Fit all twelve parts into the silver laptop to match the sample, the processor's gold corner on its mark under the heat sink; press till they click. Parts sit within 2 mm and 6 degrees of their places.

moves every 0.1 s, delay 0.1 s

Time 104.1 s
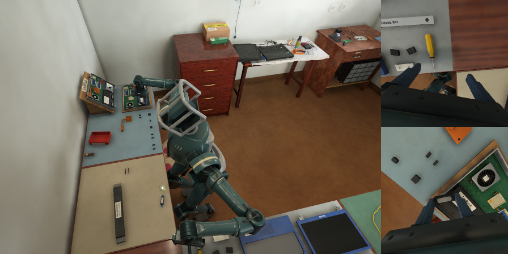C549 R412794576500600500410500544049e485746563 L505775308500600500401500511110e575744323

R501502550500540500500e486498502
R501504551501541500500e483498502
R501506548501540500500e480499502
R501510538501532500500e480501502
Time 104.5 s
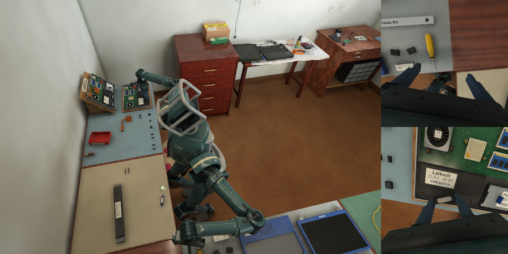C549 R413794597500600500452500588049e478745563 L505775308500600500401500511110e575743323

R500514527501522500500
R499510514501511500500
hold
hold
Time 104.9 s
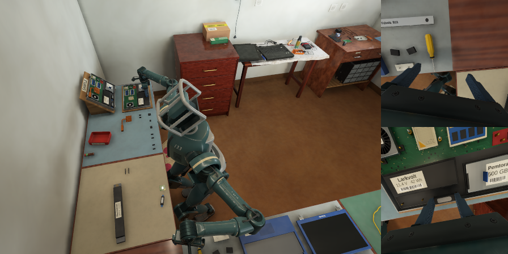C549 R413799607500600500479500598049e474746563 L505775308500600500401500511110e575743323

R500500500
hold
R501502500
R501504500
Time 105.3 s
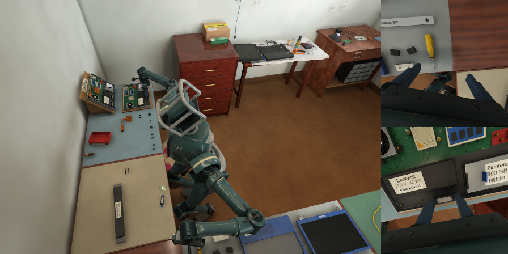C549 R413799607500600501478500598049e474746563 L505775308500600500401500511110e575743323

R500507500
R500509500
R500508500
R500506500
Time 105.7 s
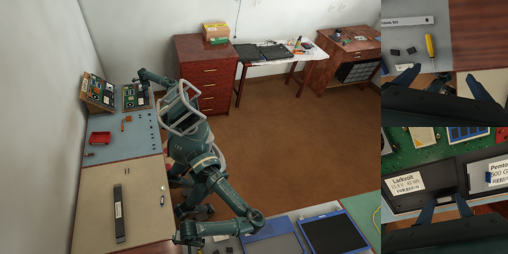C549 R413802607500600501478500598049e474747563 L505775308500600500401500511110e575743323

hold
R500501500
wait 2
R500501500500500500506
hold
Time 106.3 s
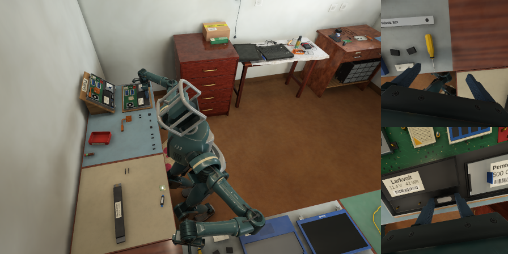C549 R413803607500600500478500598050e474747563 L505775308500600500401500511110e575743323

hold
hold
R500498500
R500493500
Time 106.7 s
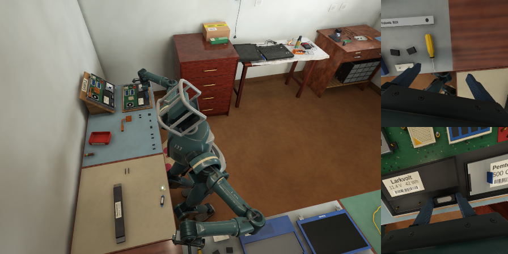C549 R413803607500600500478500598055e474747563 L505775308500600500401500511110e575743323

R497487492500499500492
R491483479500496500500
R484485464500493500500e505499500
R480491450500490500500e504502500
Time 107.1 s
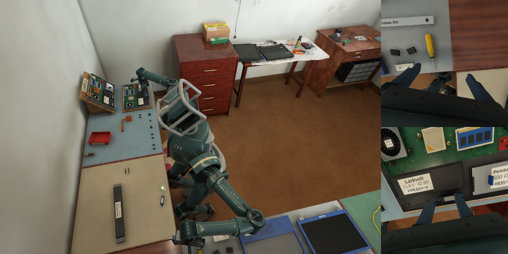C549 R410797599500600501473500596047e476745563 L505775308500600500401500511110e575743323

R480497442500488500500e502504500
R483499439499488500500
R486500438499488500500
R488500437499488500500e495502500
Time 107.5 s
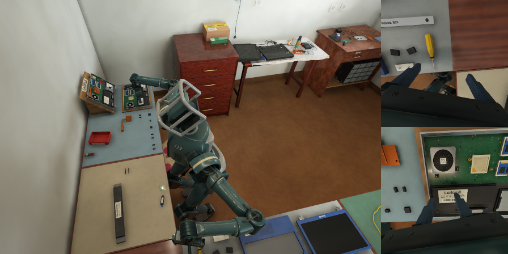C549 R402796573500600501456499590047e477746563 L505775308500600500401500511110e575743323

R491500436499488500500e492503500
R493500436500488500500e488501500
R496500436500488500500e485497500
R498501436499488500500e483497500
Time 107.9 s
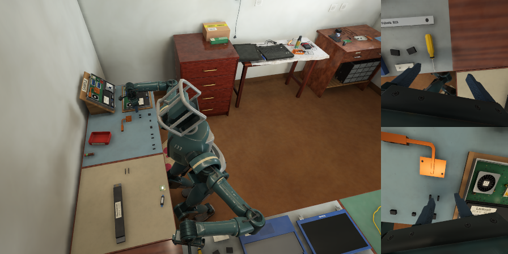C549 R399796545500600501440499580047e472746563 L505775308500600500401500511110e575743323

R501500436499488500500e479498499
R503500435499488499500e473498498
R505500437499488500500e470499496
R507500436499488500500
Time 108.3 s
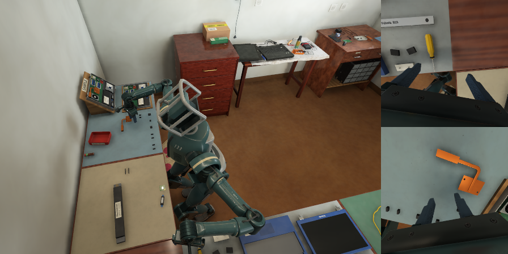C549 R401796517500600500427500568047e461745562 L505775308500600500401500511110e575743323

R510500437500488500500
R512501437500488499500
R514500438499488500500
R516500438499488500500
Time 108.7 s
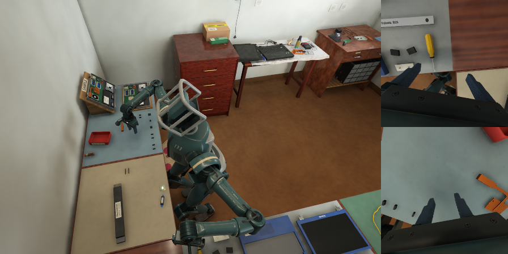C549 R406796490500600501416500554047e442743556 L505775308500600500401500511110e575743323

R518499439499488500500
R520500440500488500500e445493460
R522500441500488500500e446490453
R523500441499488500500
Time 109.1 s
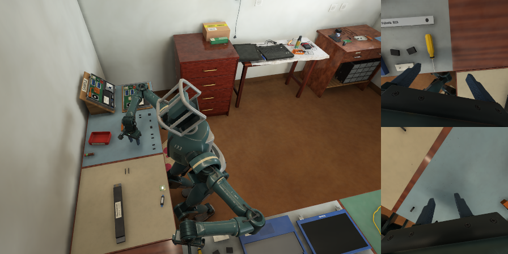C549 R415796464500600501407499538047e418739539 L505775308500600500401500511110e575743323

R526500442499488500500
R528500442500488499500
R529500443500488499500
R532500444499488500500
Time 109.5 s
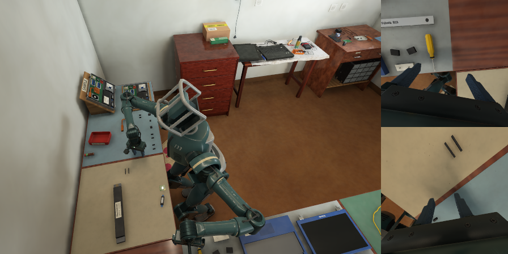C549 R427796439500600501402500521047e400737509 L505775308500600500401500511110e575743323

R534500446499488500500e486494425
R535499447499488500500
R537499448499488500500
R539500450499488500500
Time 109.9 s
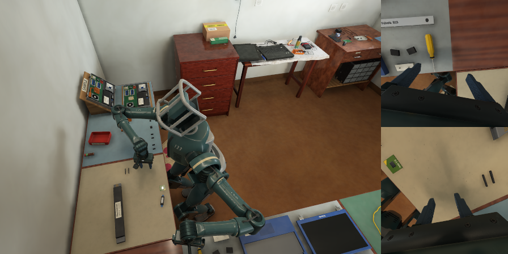C549 R443796417500600501400500503047e397736476 L505775308500600500401500511110e575743323

R541502452500488500500
R543505453500488499500
R538511460499490499500
R527518473499492500500
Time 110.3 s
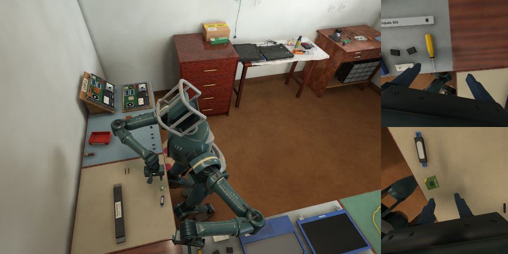C549 R461798398500600501401500486047e406738449 L505775308500600500401500511110e575743323

R515517485499495500500
R506509494
hold
R499500500
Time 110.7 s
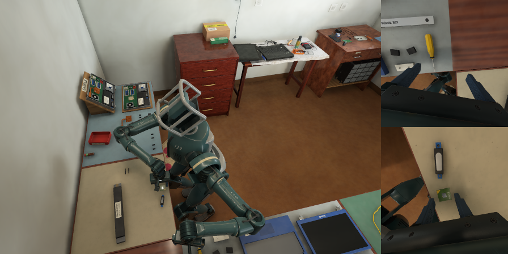C549 R465803394500600500402500482047e409740443 L505775308500600500401500511110e575743323

hold
R500504499
R500512499
R500516499
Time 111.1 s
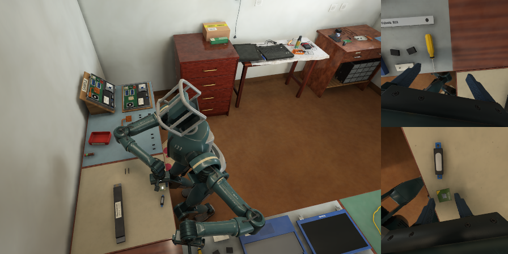C549 R465805394500600500402500482047e409742443 L505775308500600500401500511110e575743323

R500513500
R500507500
R500503500
hold
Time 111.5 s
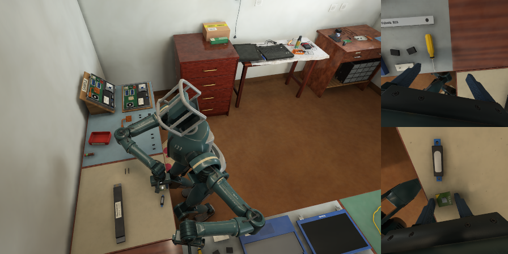C549 R465808393500600500402500482047e409743443 L505775308500600500401500511110e575743323

R500501500500500500485
hold
hold
hold
hold
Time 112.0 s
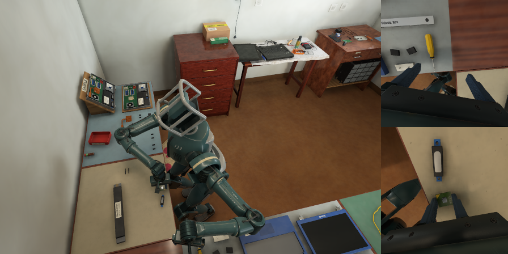C549 R465808393500600500402500482034e409743443 L505775308500600500401500511110e575743323

hold
R494483505
R487467513
R474468528
R463480541
